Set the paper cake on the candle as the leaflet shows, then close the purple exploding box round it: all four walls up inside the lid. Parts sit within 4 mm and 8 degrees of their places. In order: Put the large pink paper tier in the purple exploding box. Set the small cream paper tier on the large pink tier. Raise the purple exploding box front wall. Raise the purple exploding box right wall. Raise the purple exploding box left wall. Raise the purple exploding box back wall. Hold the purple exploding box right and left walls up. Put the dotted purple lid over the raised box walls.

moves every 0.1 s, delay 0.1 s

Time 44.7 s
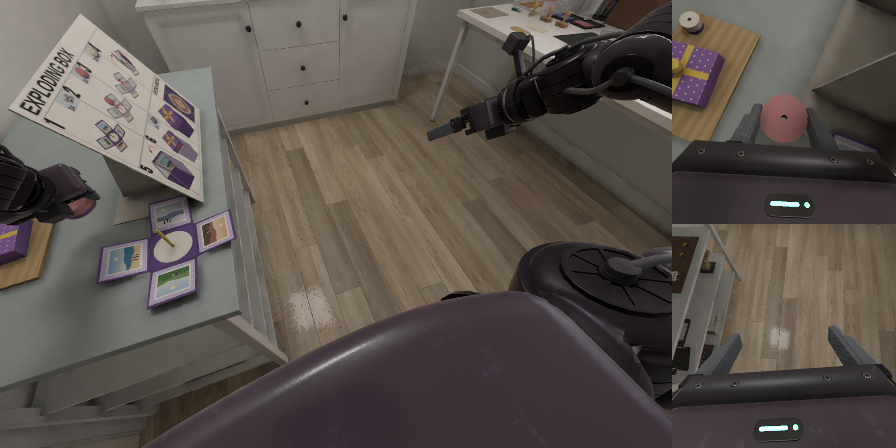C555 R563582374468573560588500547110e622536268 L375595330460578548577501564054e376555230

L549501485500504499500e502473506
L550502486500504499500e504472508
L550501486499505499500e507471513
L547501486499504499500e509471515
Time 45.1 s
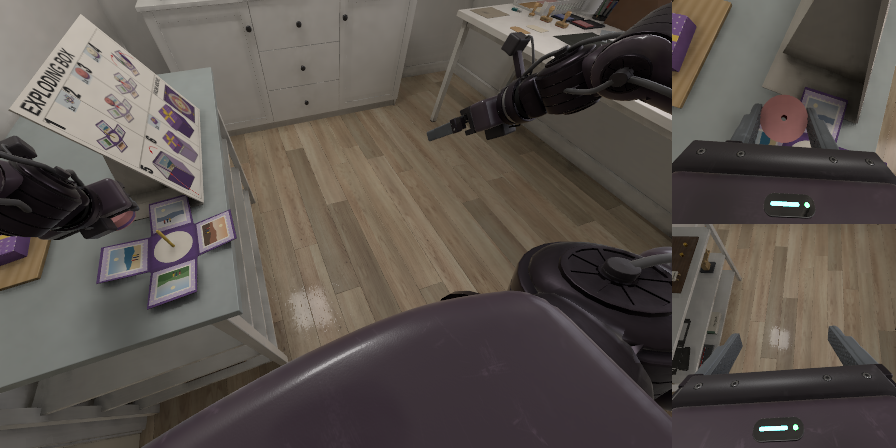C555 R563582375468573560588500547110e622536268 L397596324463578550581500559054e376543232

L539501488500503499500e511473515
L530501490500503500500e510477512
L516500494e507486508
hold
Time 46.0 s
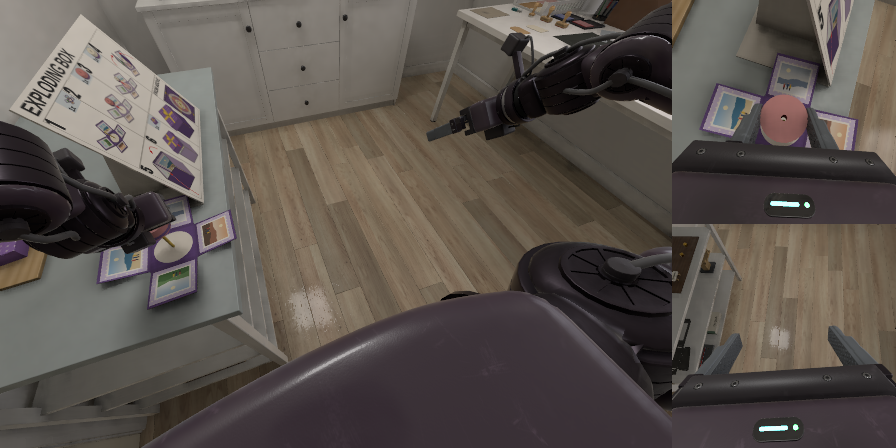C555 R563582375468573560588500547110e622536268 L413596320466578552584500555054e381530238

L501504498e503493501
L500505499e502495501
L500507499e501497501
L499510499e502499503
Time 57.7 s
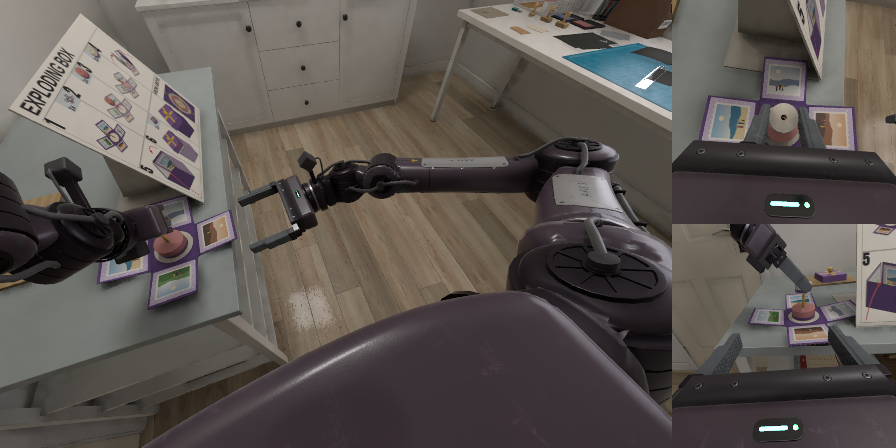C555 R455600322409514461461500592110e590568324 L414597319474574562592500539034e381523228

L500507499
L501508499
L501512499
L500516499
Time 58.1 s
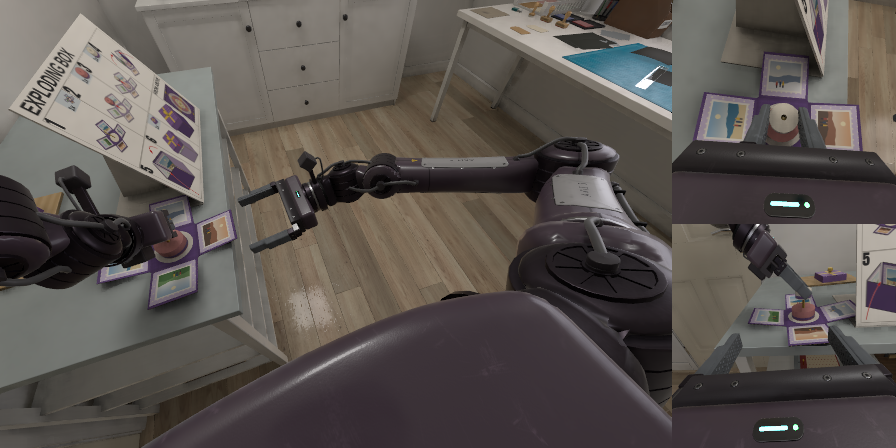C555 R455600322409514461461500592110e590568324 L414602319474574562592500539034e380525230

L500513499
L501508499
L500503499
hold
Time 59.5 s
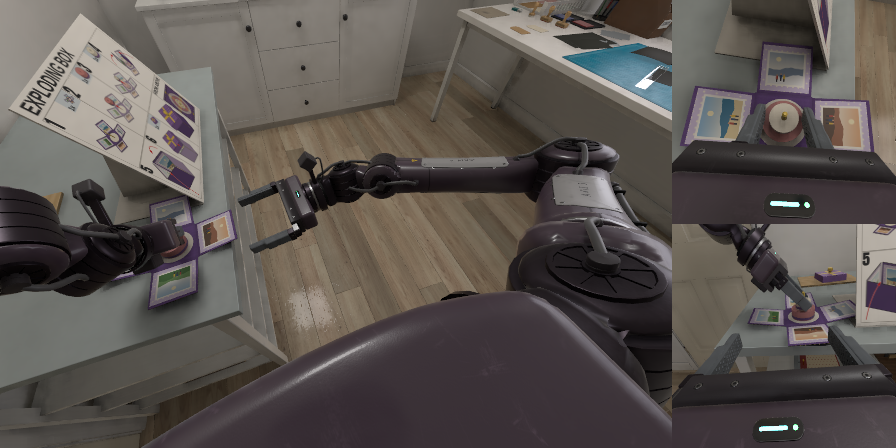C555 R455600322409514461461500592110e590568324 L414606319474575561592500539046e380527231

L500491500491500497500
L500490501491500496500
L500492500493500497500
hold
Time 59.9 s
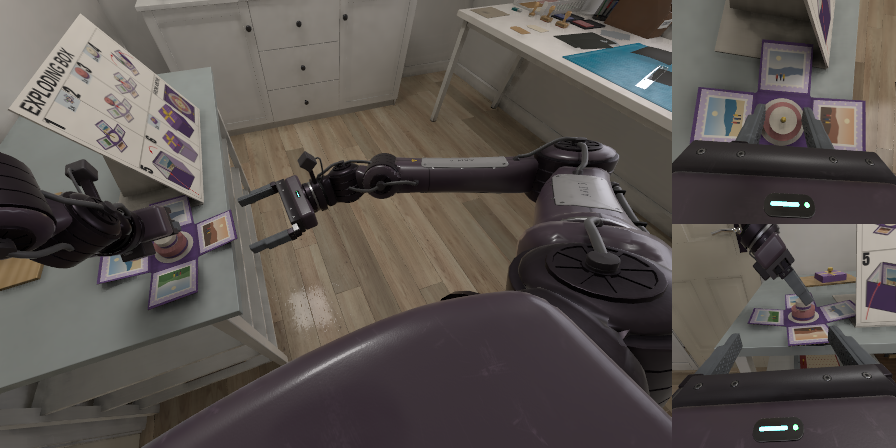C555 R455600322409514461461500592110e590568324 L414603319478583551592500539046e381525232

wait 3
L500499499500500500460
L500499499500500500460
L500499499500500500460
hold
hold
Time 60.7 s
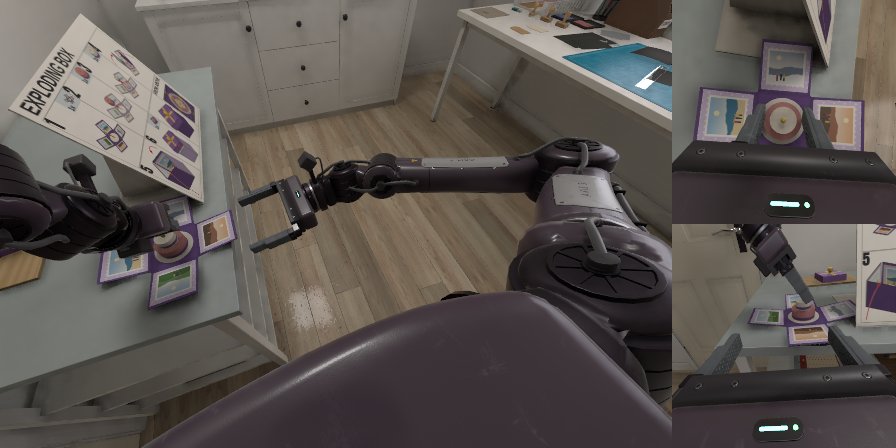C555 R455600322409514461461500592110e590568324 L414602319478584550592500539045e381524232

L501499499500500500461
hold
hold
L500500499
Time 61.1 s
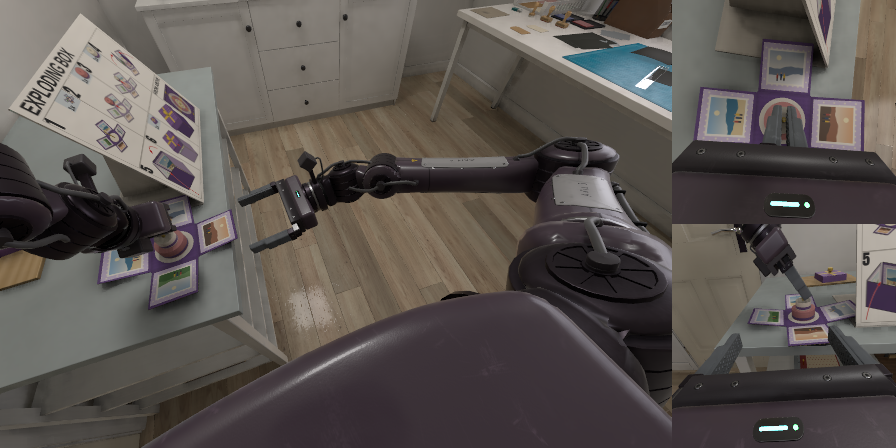C555 R455600322409514461461500592110e590568324 L414602319478584550592500539005e381524232

hold
L500499498
L500497494
L501493488e499496491
L504490478e498495485
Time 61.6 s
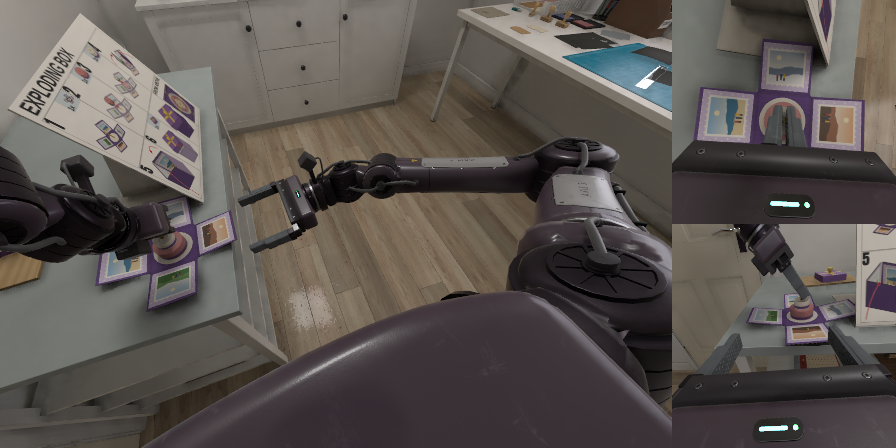C555 R455600322409514461461500592110e590568324 L414601318478584550592500539004e381524231

L505486471e497496480
L503472477e499492480
R499500498 L502459488e504482482
R489502494 L501459495e509477486
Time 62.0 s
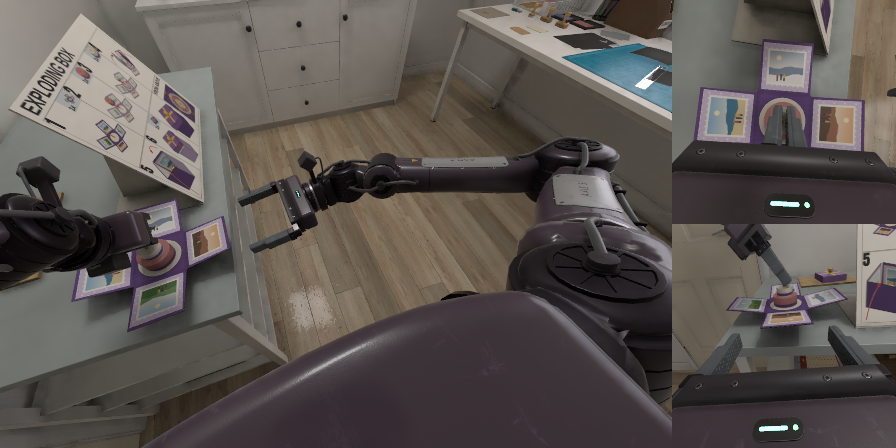C555 R455601322409514461461500592110e590568324 L416589308479584550592500539004e381518221

R478503490 L501467499e506486493
R467504485 L500481500e501497499
R460506482
R457505481
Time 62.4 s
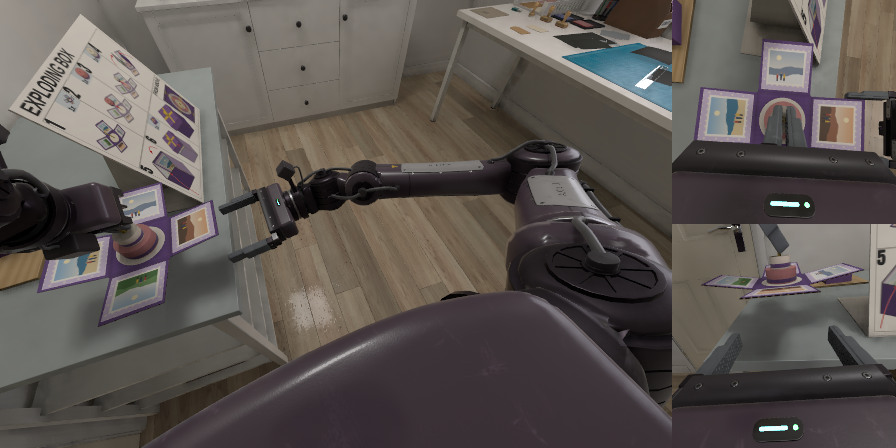C555 R444602317409514461460500592110e583572328 L416580308478584550592500539004e383515219

R457503480e460513511
R458502480e459511509
R459501482e459511506
R465501485e465509503
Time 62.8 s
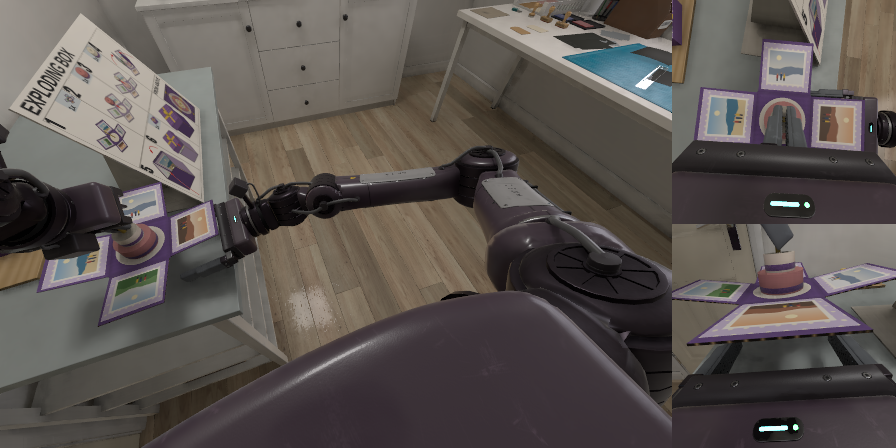C555 R424604308409514461460500592110e565578332 L416580308478584550592500539004e383515219

R474500488 L501501499
R487499494 L501508499
R497499498 L501515499
L502518500
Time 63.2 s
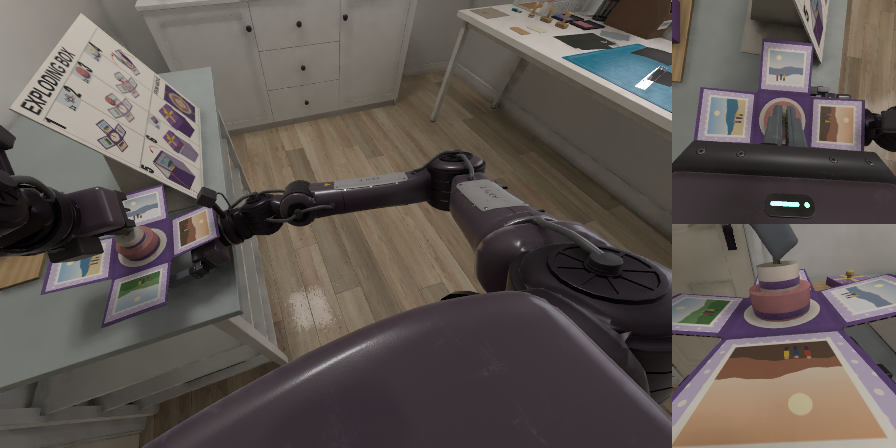C555 R415604304409514461460500592110e554581333 L416583308479584550592500539004e383516219

L501517500
L501513499
L501510499
R500498499 L501510499
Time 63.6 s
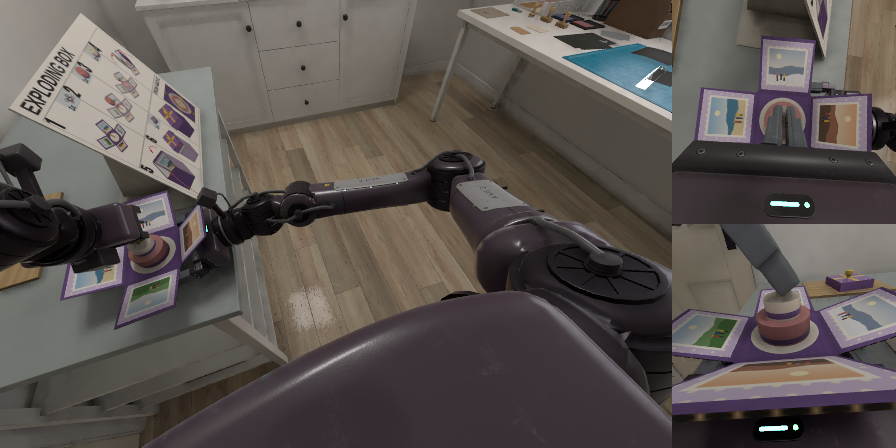C555 R415605304409514461461500592110e554581333 L416590308479584550592500539004e381519221

R498497498 L501511498
R495497496 L501514498
R492497495 L501517499e500502508
R490498495 L501518500
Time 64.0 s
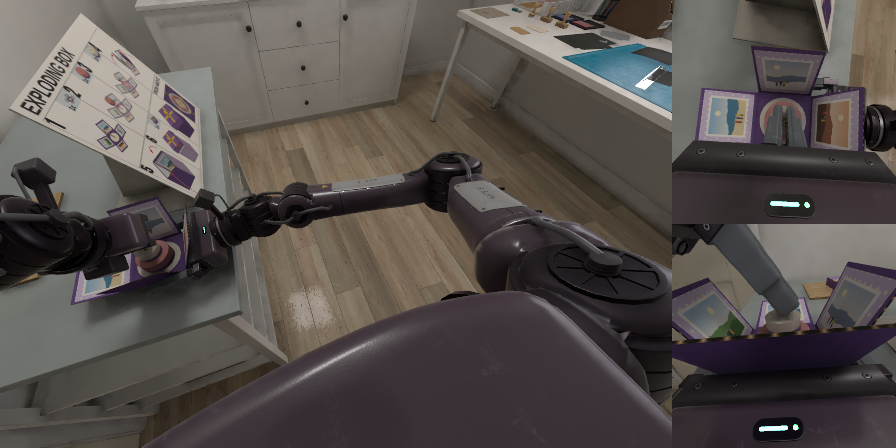C555 R413605304409513461460500592110e553582333 L416595308479584550592500539004e381520222

R489500495 L501517499
R489500495 L501513499
R491500495 L501509500
R495500497
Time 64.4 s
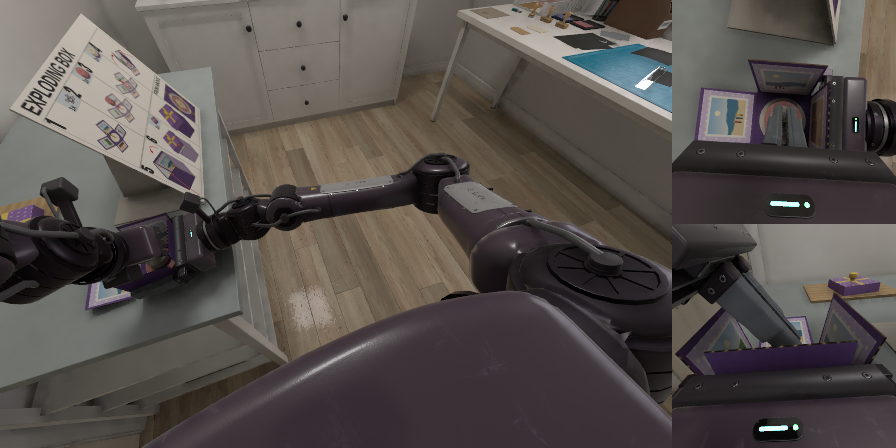C555 R408605301409514461461500592110e547583332 L416602308478584550592500539004e380523224

hold
R499499498 L503501500
hold
R499499498500500499495
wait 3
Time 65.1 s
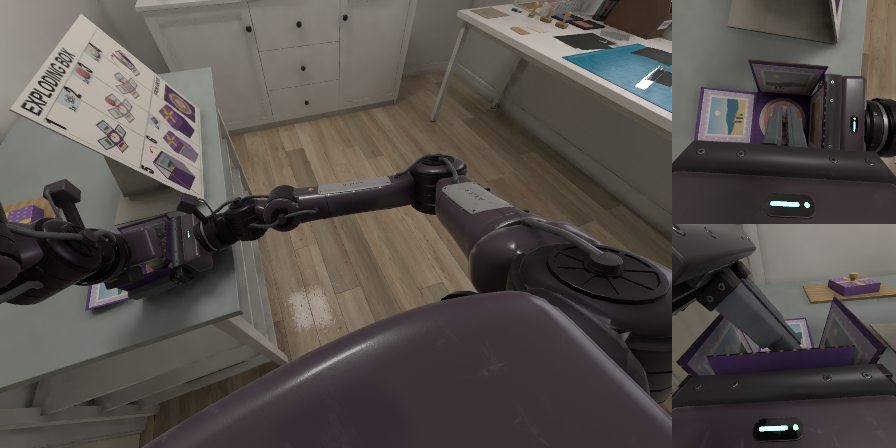C555 R408605302409514461461500592110e546583332 L416602308478584550592501539004e380523224

hold
R499500497500500500495
hold
R499500498500500499495
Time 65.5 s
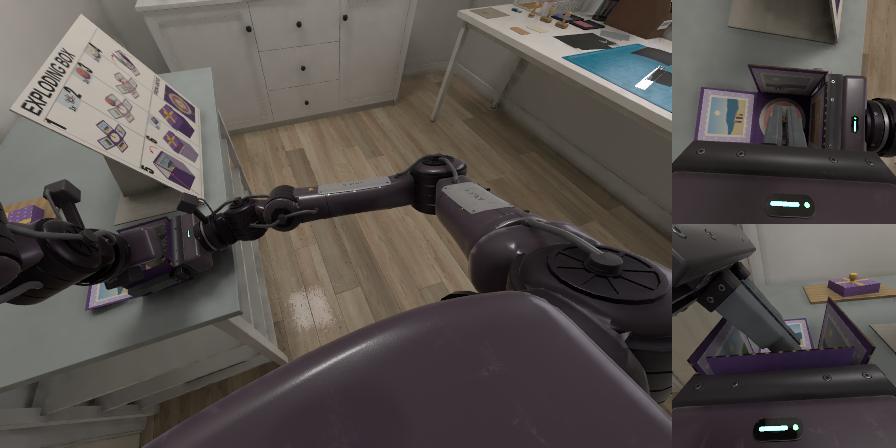C555 R407605302409513461461500592101e546583332 L416602308478584550592501539004e380523225

hold
R499500498500500499495
hold
R499500497500500499495
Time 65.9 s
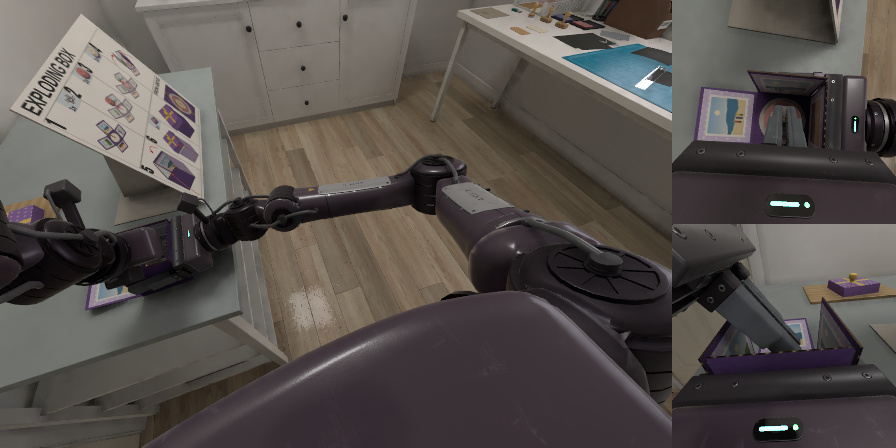C555 R407605302409513461461500592092e546583332 L416602308478584550592501539004e380523225

hold
R499500497500500499495
hold
hold
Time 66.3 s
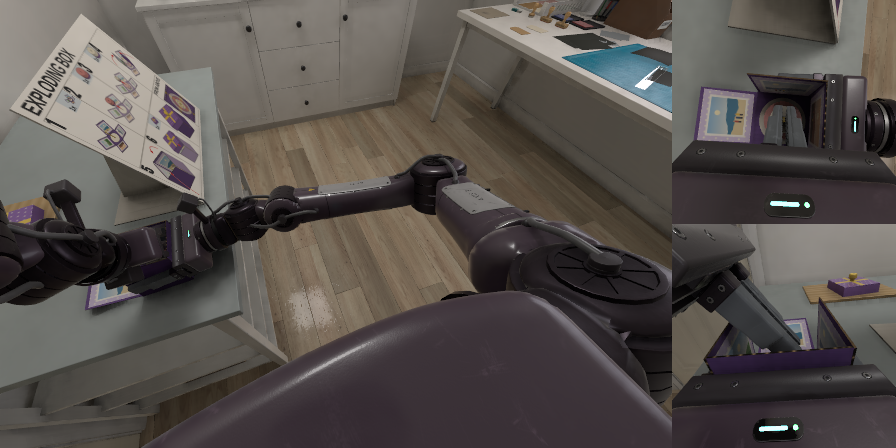C555 R407605302409513461461500592089e546583332 L416602308478584550592501539004e380523225

hold
hold
L501499499500500500500
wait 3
L501499499
hold
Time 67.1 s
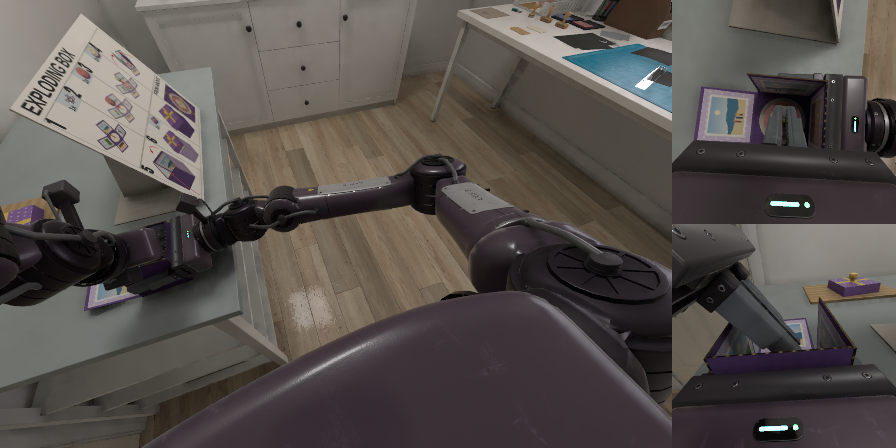C555 R407605301409513461461500592089e546583332 L415602307478584550592501540004e380523224

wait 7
L501499499500500500516
hold
hold
hold
hold
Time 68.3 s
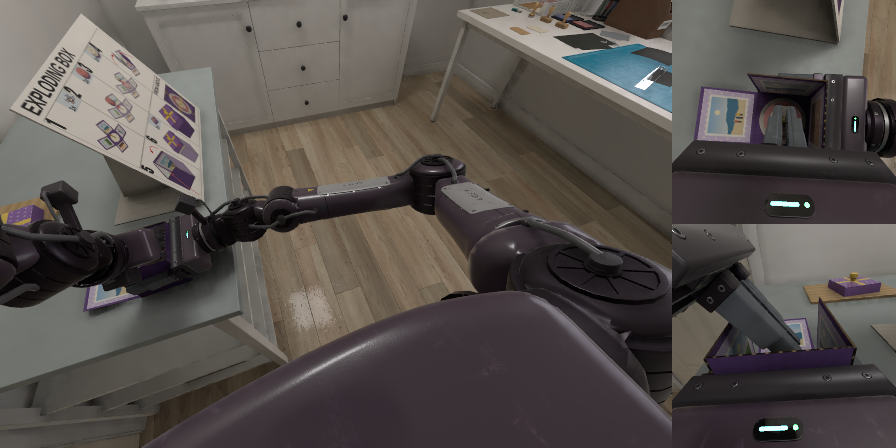C555 R407605301409514461461500592089e546583332 L415602307478584550592501540004e380523224

L501499500
L500495500
L500486500501502500500
L494481498502505500500
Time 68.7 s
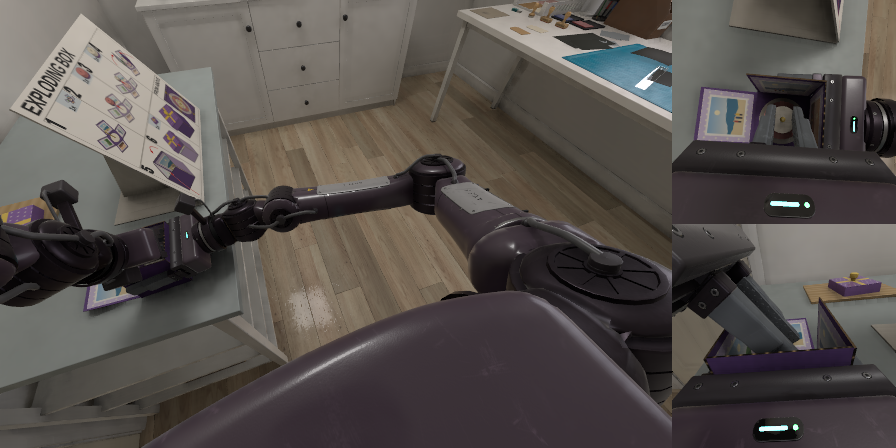C555 R407605301409514461461500592089e546583332 L415601307478584550592501539020e380523222

L482487493503510500500
L472494490505514500500
L468498488506515499500
L468499488505515500500
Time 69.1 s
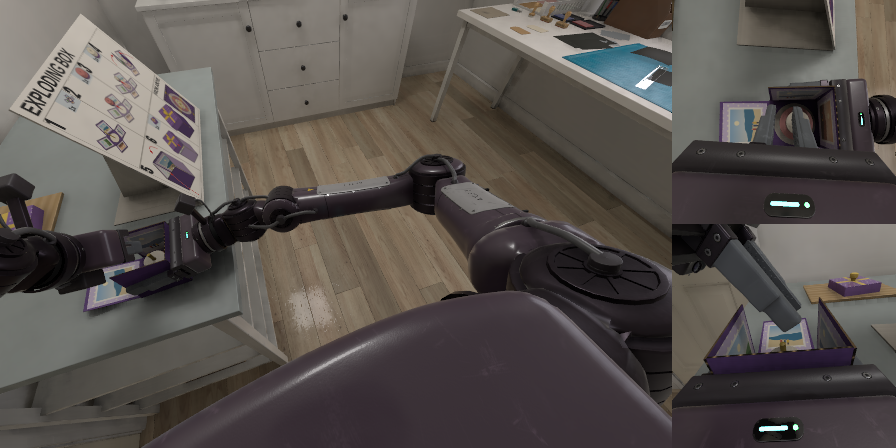C555 R407605301409514461461500592089e546583332 L406596304488581558597498523020e377537198

L469499488505516500500
R501499500 L470499489505516500500
R501496500 L469499488506515501500
R501491500 L470500488506515501500
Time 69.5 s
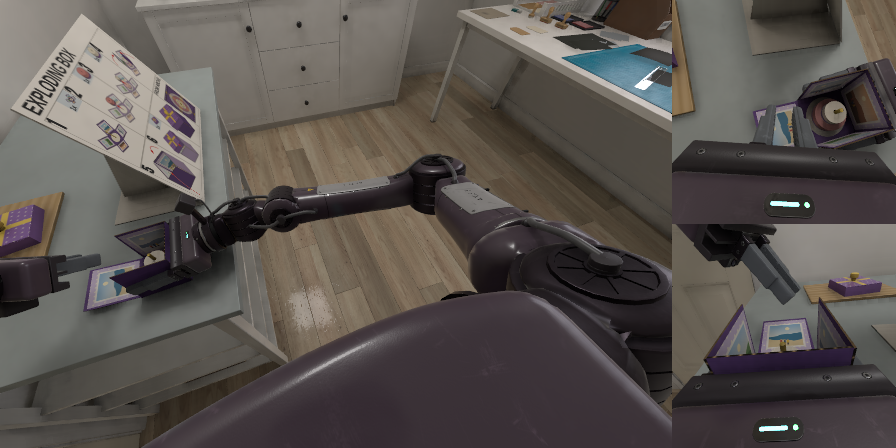C555 R407605301409514461461500592089e546583333 L393596300501577564600497502020e380549182

R501485500 L472503488505516500500
R501484500 L476508490505515500500
R502488500 L482518492505514501500
R502492500 L491526496504513501500
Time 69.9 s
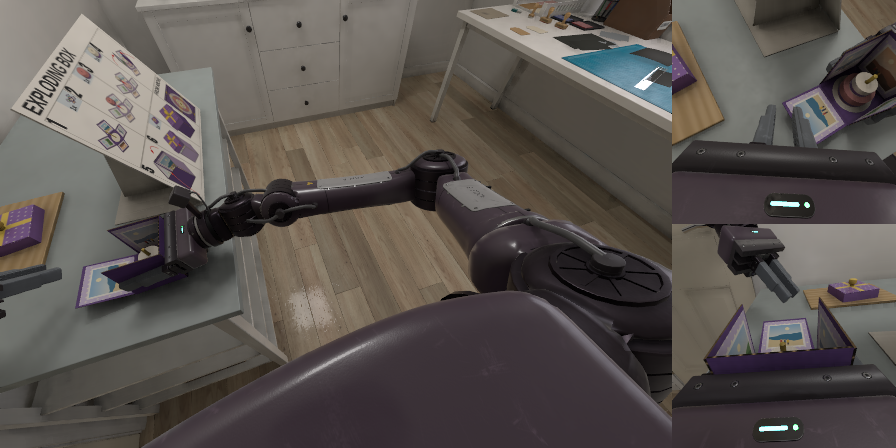C555 R407599301409514461461501592089e547581334 L380599295518570569597498476020e385556174

L501529500503510500500
R501498500 L509525502502507500500
L514514503
L513500504
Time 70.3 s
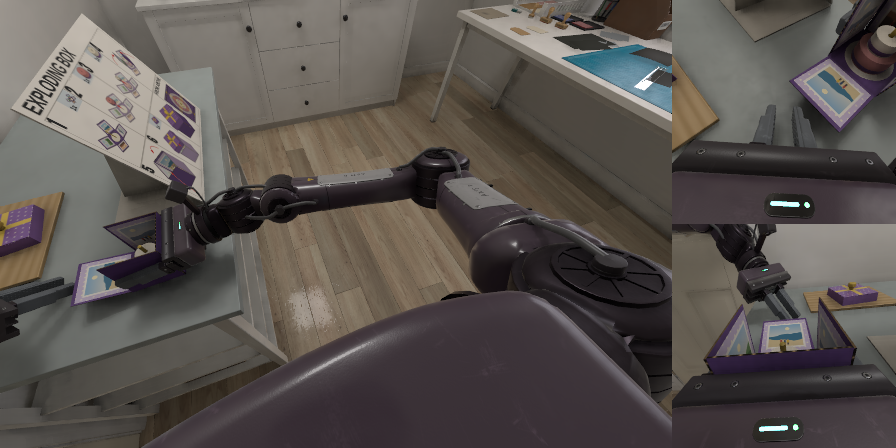C555 R407598301409514461461501592089e547580334 L380610294528567568593500463020e384555175

L510489504501500500500
L508483503
R501502500 L510480503
R501504500 L513481504
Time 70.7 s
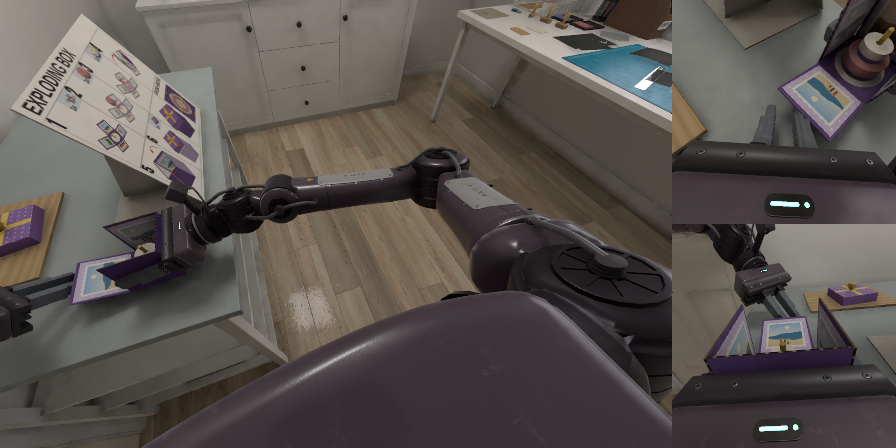C555 R407598301409514461461501592089e547580334 L384607296528567569593500463020e384555175

R501508499 L516486506
R501510499 L518490507
R501510499 L519493507
R501509499 L519496507
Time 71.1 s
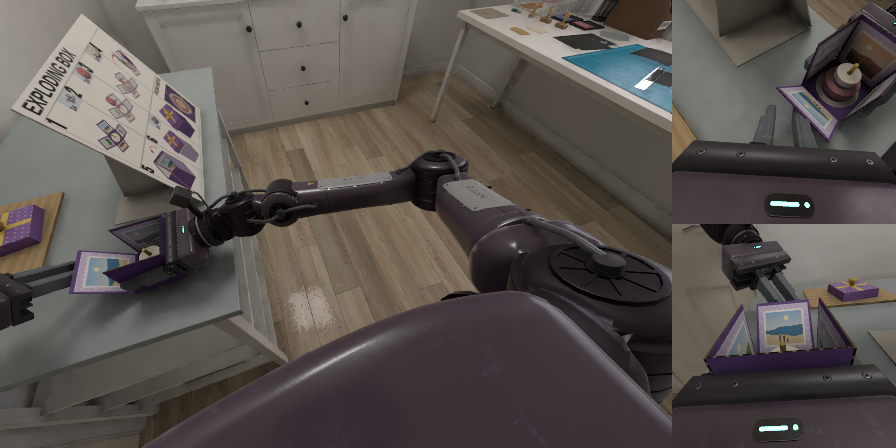C555 R407601301409514461461501592089e547582333 L390601299528567569593500463020e383554176

R501507499 L517498506
R501504500501500500500 L512498504
L507498501
hold
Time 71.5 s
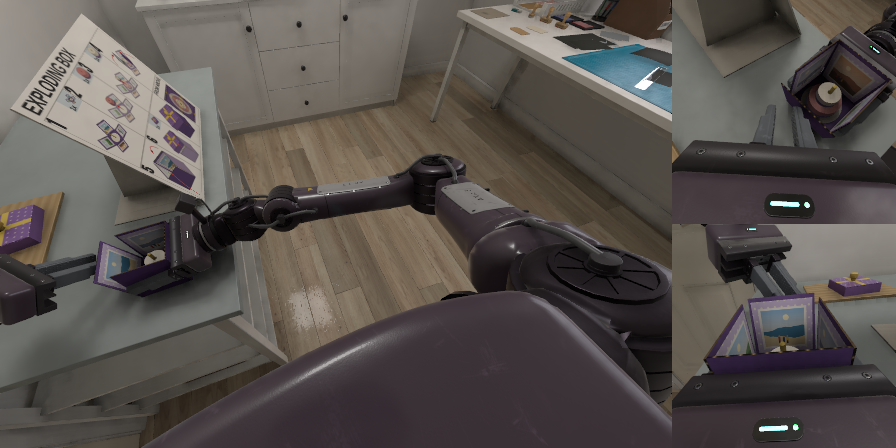C555 R407605301409514461461500592089e546583332 L397600302528567569593500463020e382552178

hold
R501500499500500500510 L501500500500500500520
hold
hold
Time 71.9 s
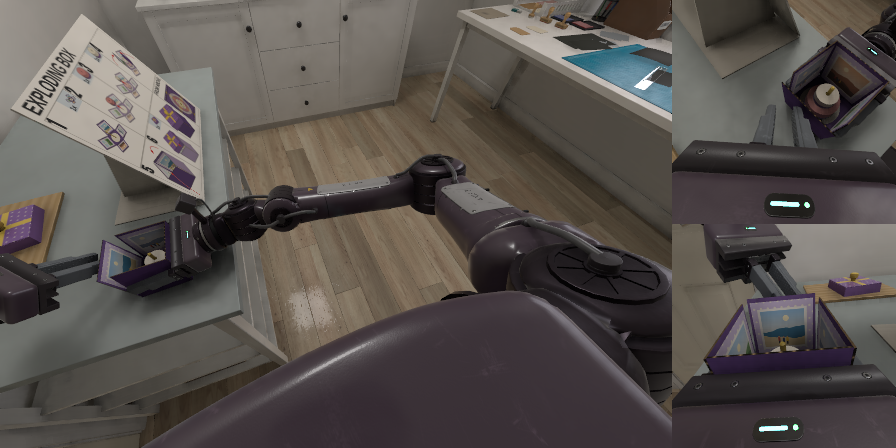C555 R407605301409514461461500592089e546583332 L397600302528567569593500463020e382552178

L501499499
R501499500500500500497
hold
hold
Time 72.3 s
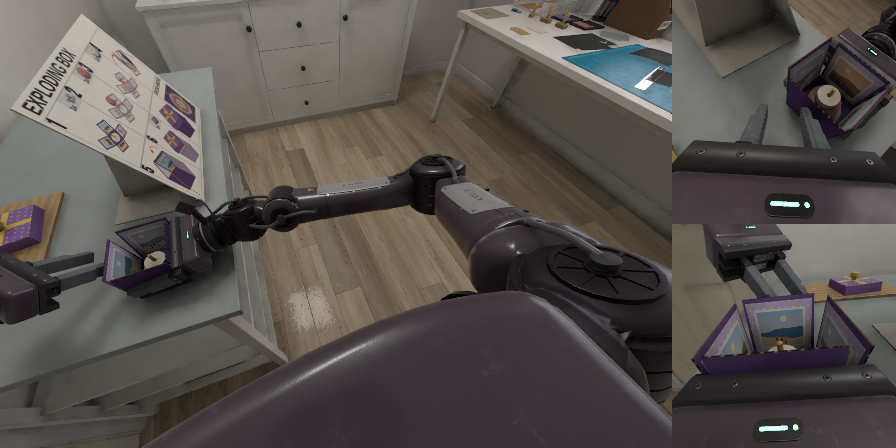C555 R407605301409514461461500592099e546583332 L397600302528567569593500463040e382552178

R501498500500500500496
R501499500500500500509
hold
R501499499
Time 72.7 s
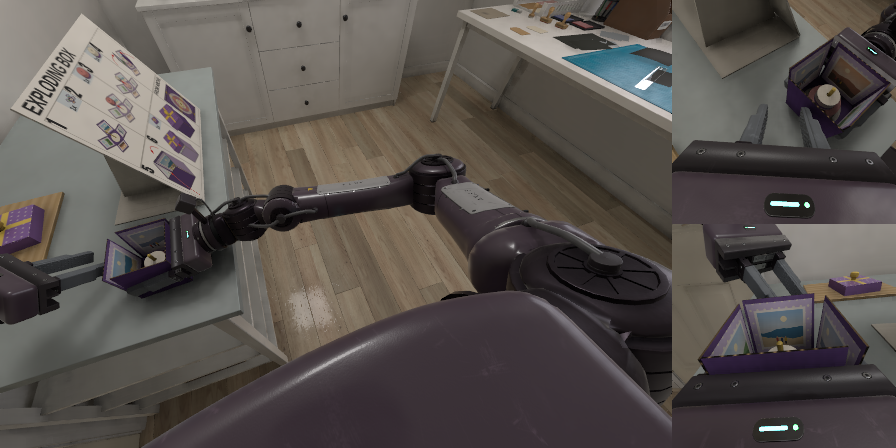C555 R407605301409514461461501592095e546583332 L397600302528567569593500463040e382552178

L504499502
L507499505
L509499507
L509499507
